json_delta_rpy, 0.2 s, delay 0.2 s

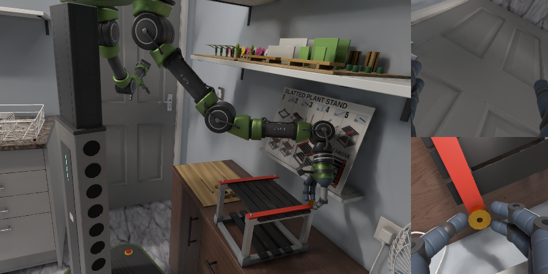R 384 -773 1009, 5 8 -100, 62 78 9, 26, tips 0 -22 144, 12 21 146, -12 20 146. L 532 684 1111, 33 34 -88, -94 6 -33, 126, tips 0 75 145, 12 -74 147, -12 -74 147. Base. Camera -440 -1066 1471, 66 68 -32, 73 -67 8

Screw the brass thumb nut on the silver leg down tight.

{"right": {"position": {"x": 0.4, "y": -0.1, "z": 0.2}, "rotation": {"roll": -0.1, "pitch": 0.0, "yaw": 18.1}, "grip": 0.16}, "left": {"position": {"x": -0.2, "y": 0.3, "z": -0.1}}}
